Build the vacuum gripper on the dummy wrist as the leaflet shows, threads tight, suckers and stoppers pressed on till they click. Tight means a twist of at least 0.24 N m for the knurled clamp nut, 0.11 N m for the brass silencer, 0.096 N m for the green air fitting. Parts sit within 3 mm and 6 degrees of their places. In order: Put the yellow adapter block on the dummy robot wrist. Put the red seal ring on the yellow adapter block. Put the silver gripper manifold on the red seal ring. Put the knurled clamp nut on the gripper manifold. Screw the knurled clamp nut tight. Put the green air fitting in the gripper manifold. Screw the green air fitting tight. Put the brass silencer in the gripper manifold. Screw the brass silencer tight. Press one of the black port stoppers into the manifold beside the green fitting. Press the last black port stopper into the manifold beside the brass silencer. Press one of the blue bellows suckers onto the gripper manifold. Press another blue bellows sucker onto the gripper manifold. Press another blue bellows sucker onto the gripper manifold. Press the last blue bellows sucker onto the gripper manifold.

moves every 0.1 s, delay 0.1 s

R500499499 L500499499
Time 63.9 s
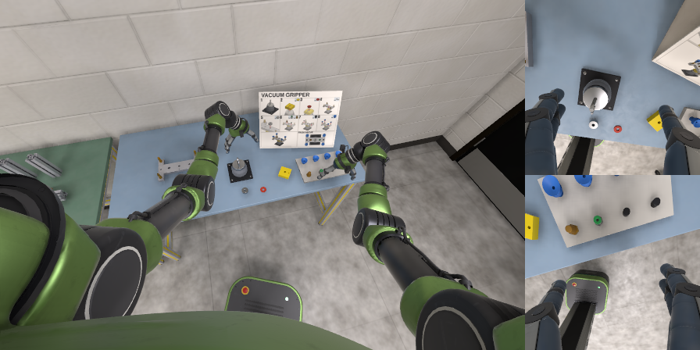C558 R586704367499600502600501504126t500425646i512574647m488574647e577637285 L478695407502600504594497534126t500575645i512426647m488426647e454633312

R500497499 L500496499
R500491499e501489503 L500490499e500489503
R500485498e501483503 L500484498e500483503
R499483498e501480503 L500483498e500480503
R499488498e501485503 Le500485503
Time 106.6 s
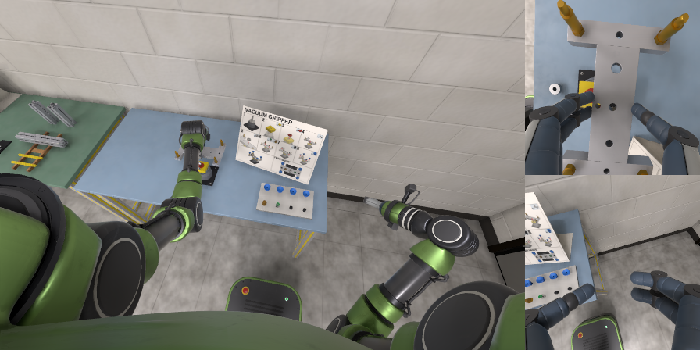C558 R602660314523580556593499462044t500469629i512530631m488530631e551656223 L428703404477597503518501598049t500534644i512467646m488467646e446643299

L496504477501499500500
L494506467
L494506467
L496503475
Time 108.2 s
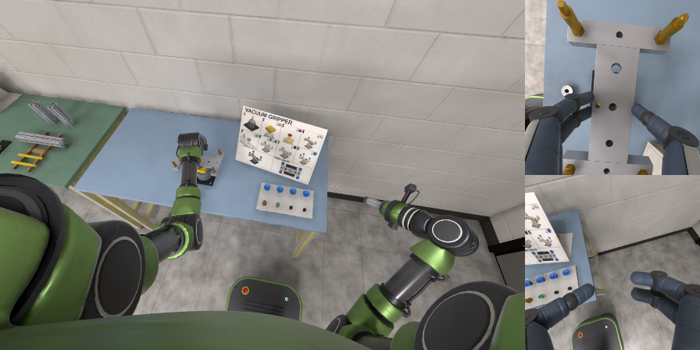C558 R602660315523580556593499462044t500469629i512530631m488530631e551656223 L426707393477597504517500598049t500534644i512467646m488467646e446649288

hold
Lt500472492m500526492
hold
hold
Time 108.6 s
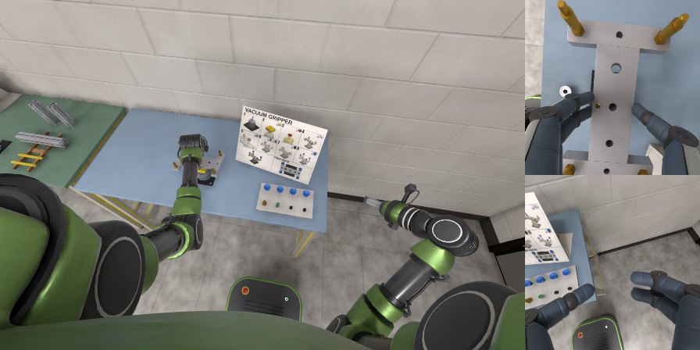C558 R602660315523580556593499462044t500469629i512530631m488530631e551656223 L426709393476597504517501598049t500534645i512467646m488467646e446649288

L500501498
L500504498500500499500
L500506498
L500505499
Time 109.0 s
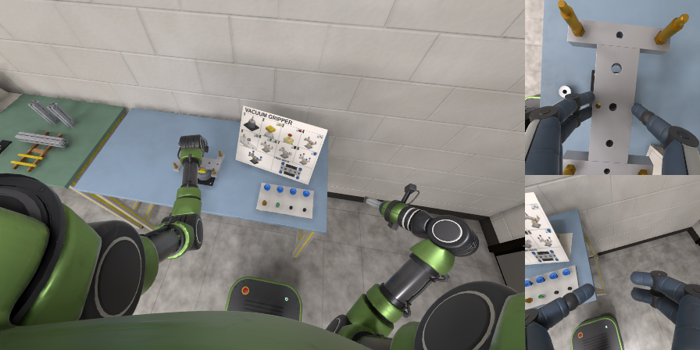C558 R602660315523580556593499462044t500469629i512530631m488530631e551656223 L426710393476597504518501598049t500534645i512468646m488468646e446649288

L500506499
L500507499
L501505499
hold
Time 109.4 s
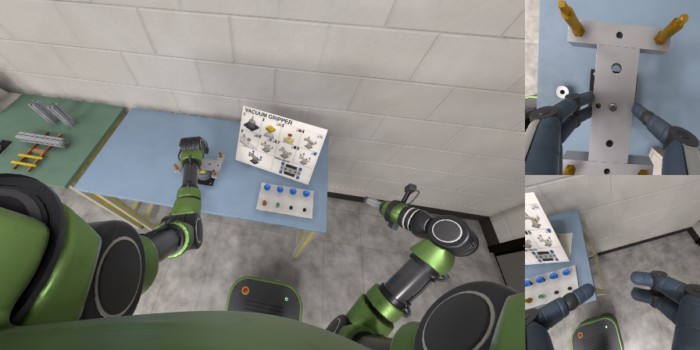C558 R602660315523580556593499462044t500469629i512530631m488530631e551656223 L426713393477597503517501598049t500534645i512468646m488468646e446648288

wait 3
L500498498
L500498498500498500500
L500498499500496500500
L501499499500495500500
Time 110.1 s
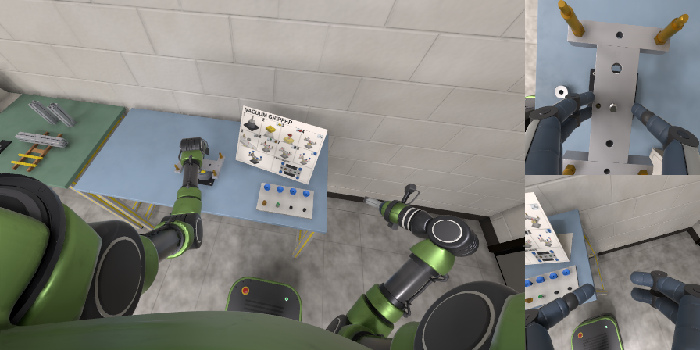C558 R602660315523580556593499462044t500469629i512530631m488530631e551656223 L426714393477597503517501599049t500534645i512468646m488468646e446648289

L501500499500496500500
L501501499
hold
hold
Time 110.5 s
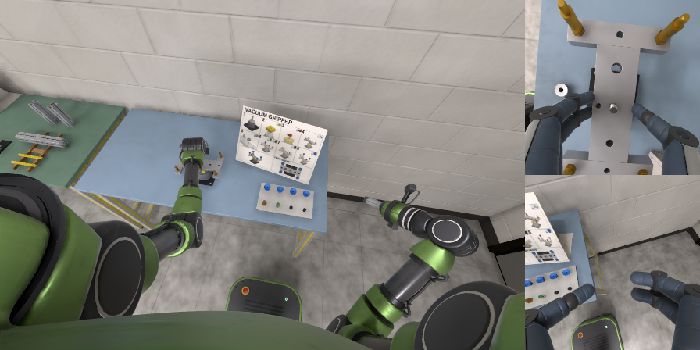C558 R602660315523580556593499462044t500469629i512530631m488530631e551656223 L426714393477597502513501599049t500534645i512468646m488468646e446648289

hold
L500500499t500478495i500519496m500520495
Lt500492499i500507499m500507499
Lt500501500i500499500m500499500
Lt500502500i500498500m500498500
Lt500503500i500497500m500497500
Lt500504500i500496500m500496500
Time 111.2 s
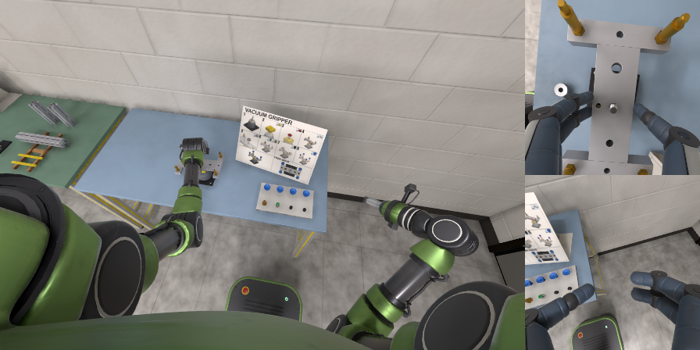C558 R602660315523580556593499462044t500469629i512530631m488530631e551656223 L426715394477597502512501599054t500537645i512466647m488466646e446648290

Lt500508500i500491500m500492500
Lt500506500i500493500
hold
hold
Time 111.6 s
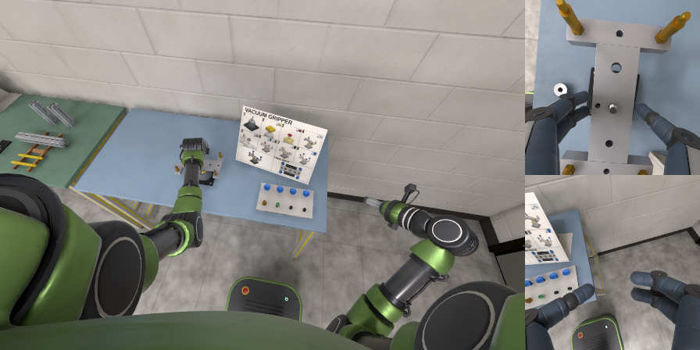C558 R602660315523580556593499462044t500469629i512530631m488530631e551656223 L426715394477597502512501599067t500543645i512459647m488459646e446648290

hold
hold
L500487498
L500475498499503500500t500495500i500504500m500505500
L497466494497512500500t500487500i500512500m500512500
